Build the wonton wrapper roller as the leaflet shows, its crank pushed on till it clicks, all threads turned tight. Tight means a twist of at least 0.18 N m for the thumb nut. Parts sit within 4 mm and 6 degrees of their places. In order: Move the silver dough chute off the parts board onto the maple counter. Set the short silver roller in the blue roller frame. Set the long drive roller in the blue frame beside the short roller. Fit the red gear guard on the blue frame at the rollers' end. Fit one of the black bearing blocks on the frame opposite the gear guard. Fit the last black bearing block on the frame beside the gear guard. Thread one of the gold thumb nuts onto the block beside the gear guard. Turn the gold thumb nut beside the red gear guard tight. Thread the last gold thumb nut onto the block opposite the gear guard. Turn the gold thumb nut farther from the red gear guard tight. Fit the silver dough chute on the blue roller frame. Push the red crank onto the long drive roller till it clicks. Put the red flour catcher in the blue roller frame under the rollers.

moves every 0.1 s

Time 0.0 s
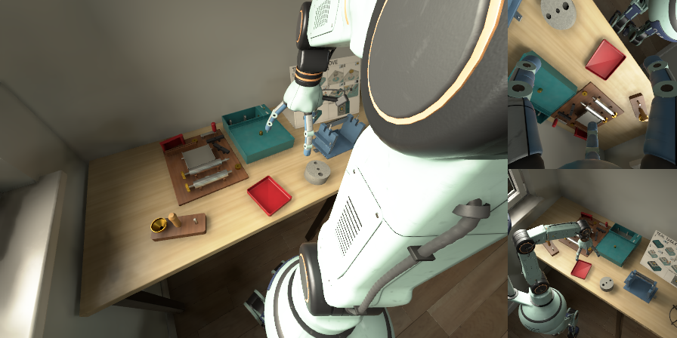C551 R529587358500600501426501432142t500418647i571541647m429541647e526504273

hold
R500497500
R499489501e501490500
R499481501e501480500
R498478502501500500500e502474500
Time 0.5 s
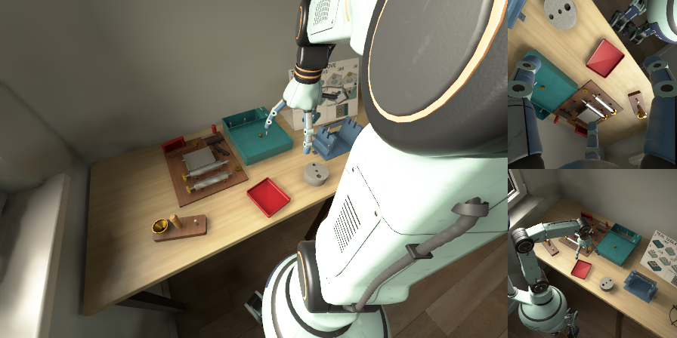C550 R528586359499600502426501432142t500418647i571541647m429541647e526506274

R499484501500500500500e502476501
R501491499e501484502
R502498498
hold
R502500498500500500500
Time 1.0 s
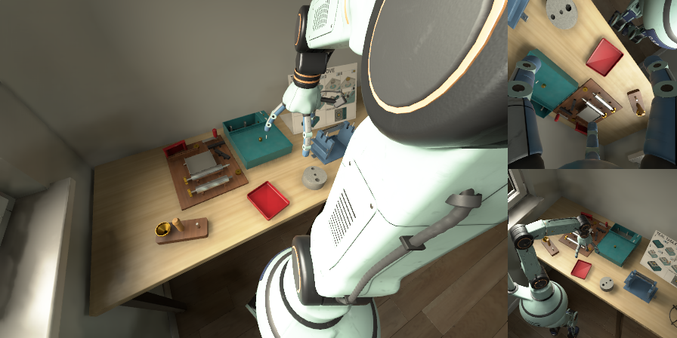C551 R528588359500600501426500432142t500418647i571541647m429541647e527504274

hold
hold
R496490502501496500500
R492483503502491499500
R480493508504488499500
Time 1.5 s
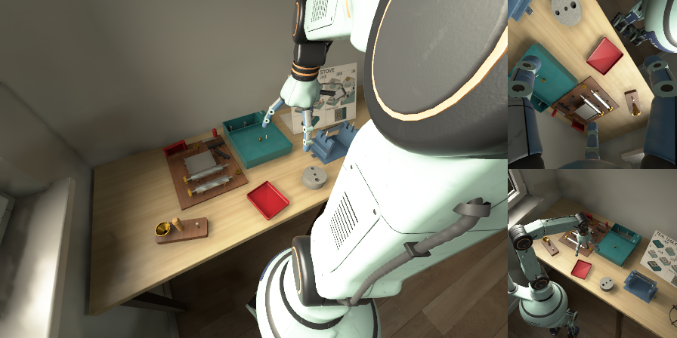C551 R527584359500600503431502428142t500418647i571541647m429541647e527504273

R466509514504485499500
R457522518504483499500
R453528521505483500500
R450530521505483500500
R451529520505483500500
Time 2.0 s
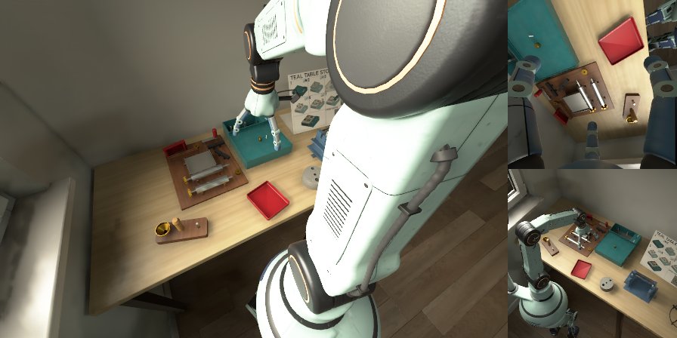C551 R502596371500599512458511410142t500418647i571541647m429541647e525505283

R450530520506483500500
R450531521506483500500
R451530521505483500500
R450531521505483500500
R451530521506483500500
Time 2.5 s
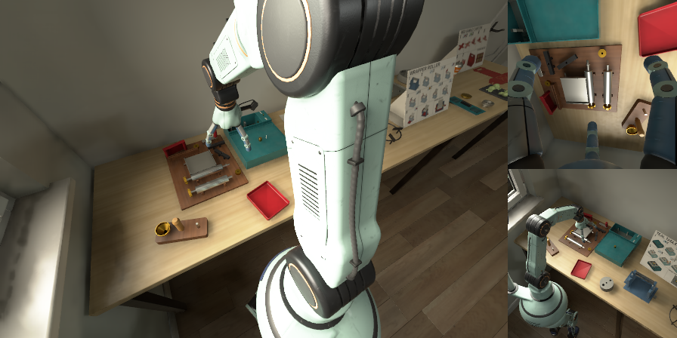C551 R475613382497598520489520403142t500418647i571541647m429541647e514511300

R451530520506483501500
R452530520505483500500
R451531521505483500500
R451531522505483500500
R452531521506483500500
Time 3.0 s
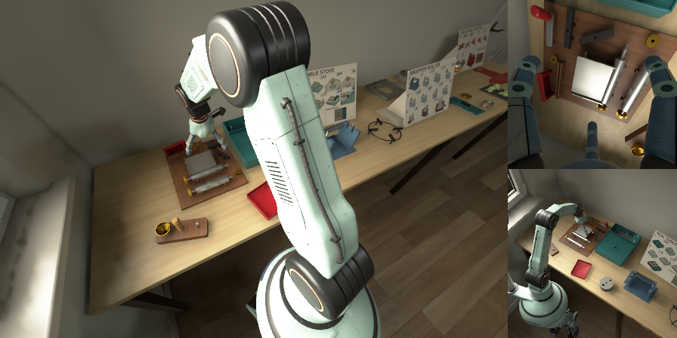C551 R448629394491596527521528406142t500418647i571541647m429541647e499522315

R455531520506484500500
R461531517505485500500
R473530512503488501500
R484528508503492501500
R493524504502495501500
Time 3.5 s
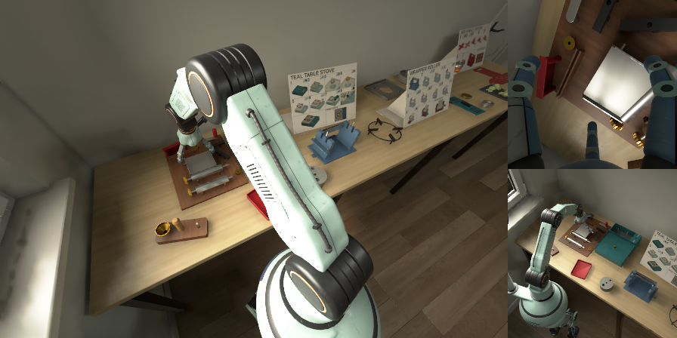C551 R432645401485594531540534415142t500418647i571541647m429541647e487536325

R498519501501497500500
R501511500501498500500
hold
hold
hold
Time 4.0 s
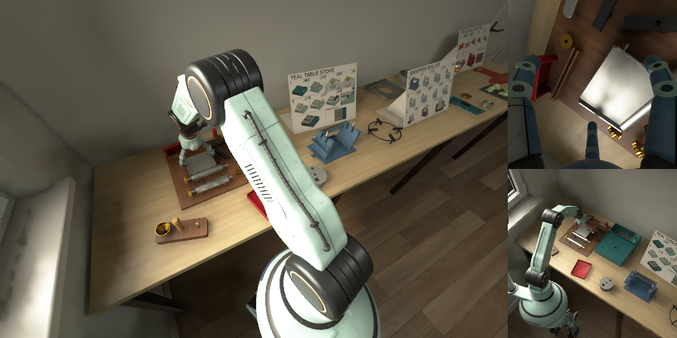C551 R432649401484594531543535416142t500418647i571541647m429541647e486539327

R502504501501501501500
R504507502
R503509502501501500500
R501509501
R500507500
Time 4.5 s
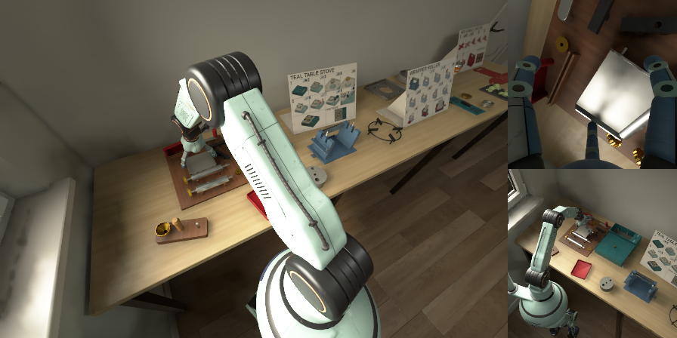C551 R433652402484593533541536416142t500418647i571541647m429541647e485540328

R500505500
R500503500
hold
hold
Rt500512500i490494500m510494500
hold
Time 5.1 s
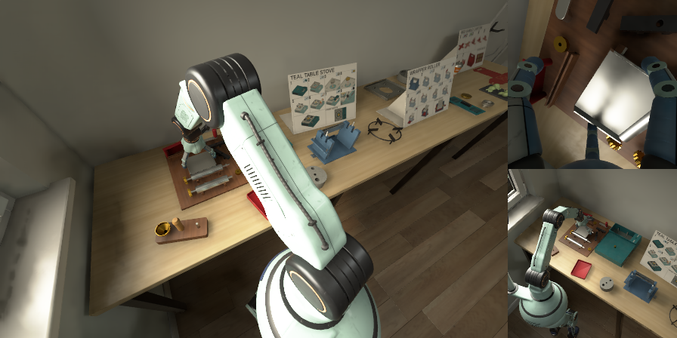C551 R433654402484593533541536416141t500421647i568539647m432539647e485541328

Rt500510500i496498500m509495500
Rt500501500i497500501m503500501
Rt500501502i488495504m511495504
Rt500510503i476488505m522489505
Rt500517503i468483504m531484504
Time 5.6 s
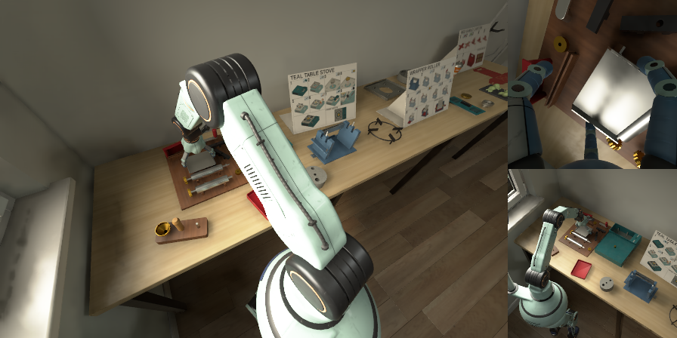C551 R433654402484593533541536416124t500436650i566533648m435532648e485541328

hold
Rm530490502
Rt500503500
hold
hold
hold
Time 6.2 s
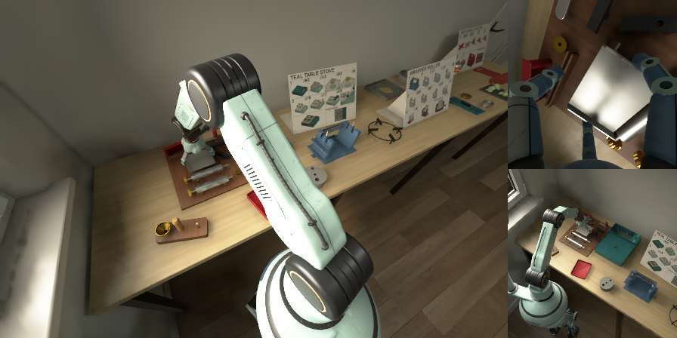C551 R433654402484593533541536416113t500448650i565527648m435526648e485541328

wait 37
R501500498
R502501496
R503501495
R503501495
R502501496
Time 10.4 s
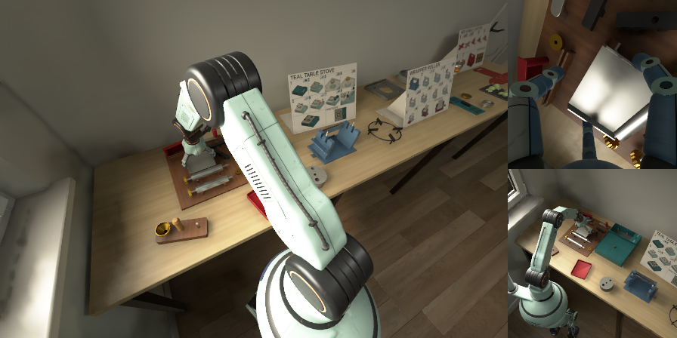C551 R434655400484593533541536416113t500448650i565527648m435526648e485540327

R501500498
hold
Rm530494502
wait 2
R500495500
R500490499
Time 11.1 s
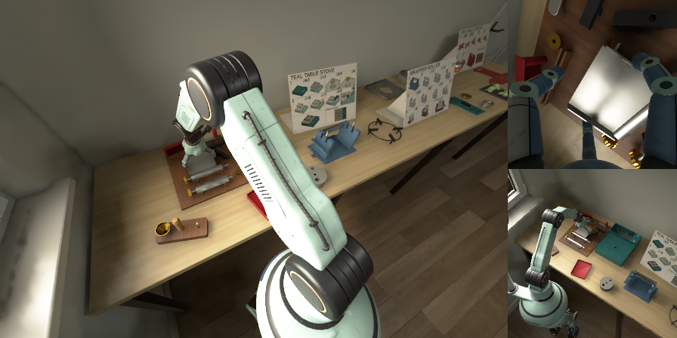C551 R435654399484593533541536416113t500448650i565527648m435526648e486539327

R500483499501500501500
R499480500
R491478497502500501500
R479480492503500502500
R464487487505500502500
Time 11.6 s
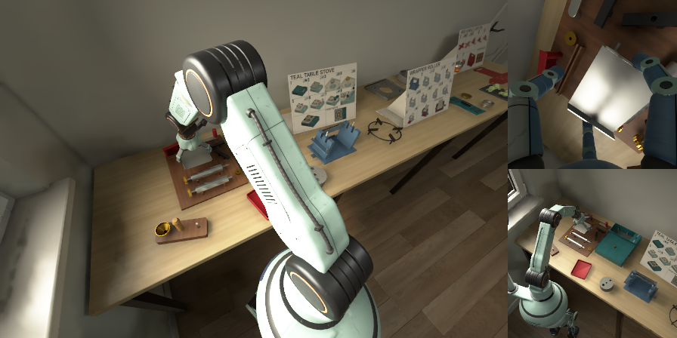C551 R430644398482592536540540418113t500448650i565527648m435526648e486534322

R452497483506499503500
R445504480506499503500
R444506479507499504500
R444508479507499504500
R445507480506499504500
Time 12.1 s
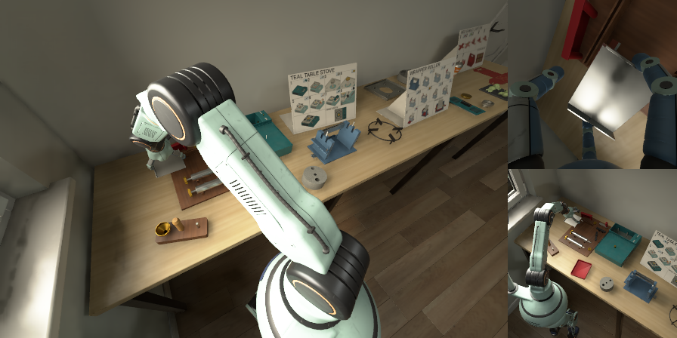C551 R401645388477586546539551424113t500448650i565527648m435526648e473542316

R444507480506500504500
R445507480507500504500
R452508482506499503500
R460508485505499503500
R472509490504499503500
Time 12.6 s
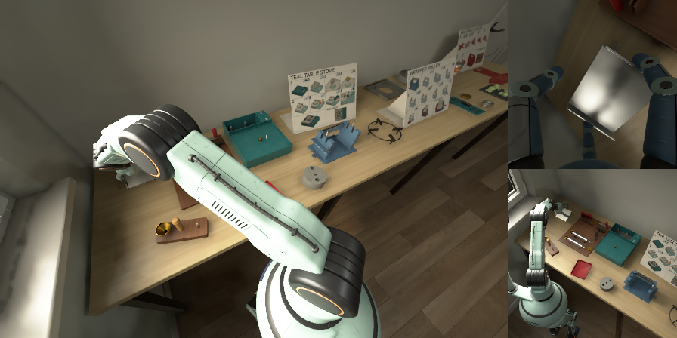C551 R374649379472579554536561430113t500448650i565527648m435526648e459556310

R481511493503500502500
R490512497502500501500
R497513499
R500509500501499501500
hold
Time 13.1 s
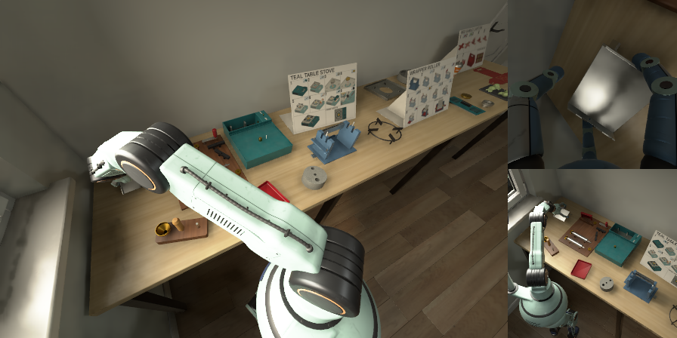C551 R368655377471577557536564432113t500448650i565527648m435526648e454562309

hold
hold
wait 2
R500500499
R500501499
R500503500499500499500
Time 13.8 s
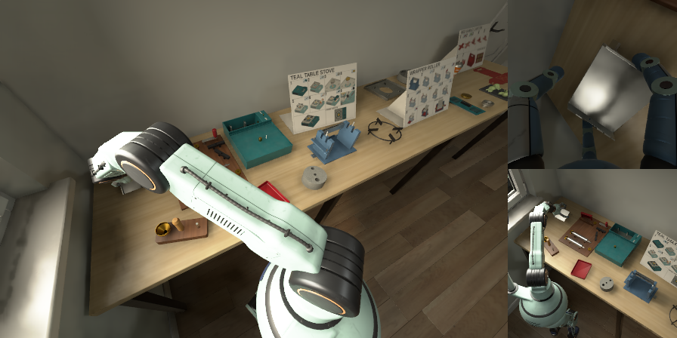C551 R368656377470576557536564432113t500448650i565527648m435526648e454562309

R500504501
R500505501499501499500
R500506500
R500506499499500499500
R500505500
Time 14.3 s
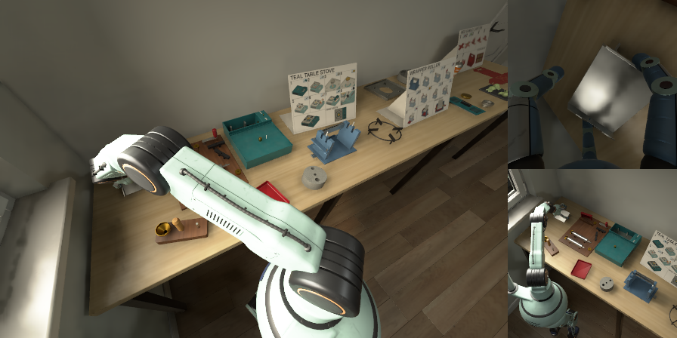C551 R368658377472578556536563431113t500448650i565527648m435526648e454565310

R500505500
R500505500
R500505500
R501504500
R500500500
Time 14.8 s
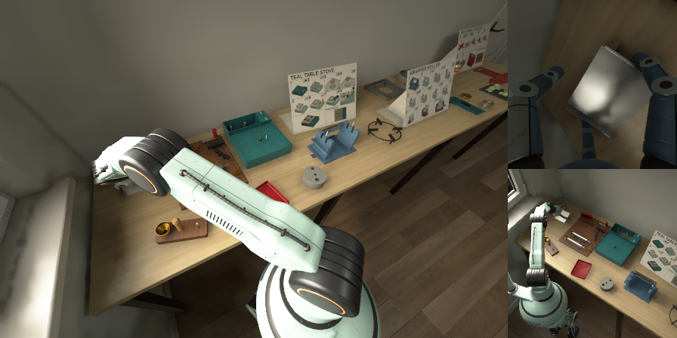C551 R368661377472578556536562431112t500448650i565526648m435525648e453567310

hold
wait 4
Rt500499500i471492502m529492502
R500499500t500495501i474494503m526494503
R500499501t500485499i488501503m512502503
R499497502t500479497i502510500m498511500
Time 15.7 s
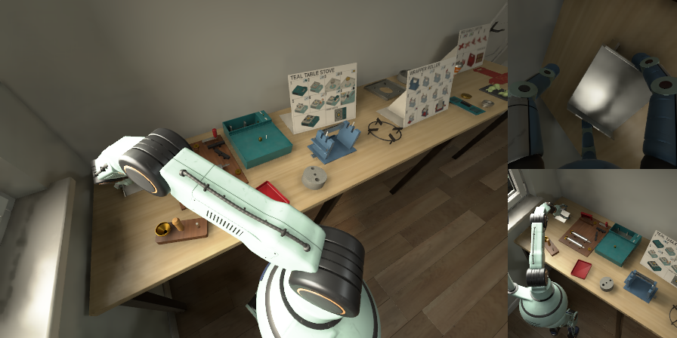C551 R368660377472578556536562431121t500437650i566528648m434526648e453567310

R499497503t500479496i507512498m493513498
R499497503t500485497i507512498m493513498
R498498503i504509498m495511498
R499497502i500504499m499504499
R500497501i498500500m502500500
